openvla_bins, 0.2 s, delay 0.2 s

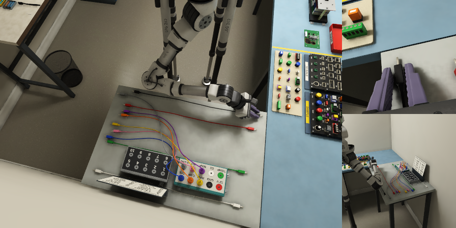R 412 0 999, 80 40 46, -23 90 -37, 18. Base. Camera 952, -5 -40 -92

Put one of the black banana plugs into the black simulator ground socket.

127 128 126 128 126 128 0 128 128 128
